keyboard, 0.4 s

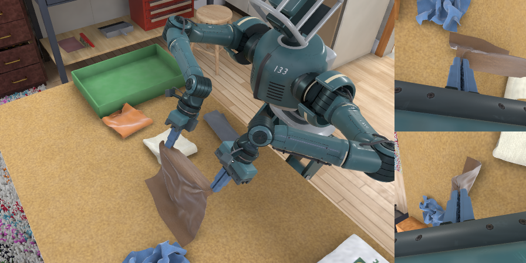R -79 819 810, -42 87 -24, 45 43 78, 3. L 57 794 623, -48 87 -13, -50 -15 85, 3. Base. Camera 999, 0 69 73, 100 -1 0

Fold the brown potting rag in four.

R> d39 f22 w23 i1 l2 L> d36 f24 w21 i1 e1 l2 z2
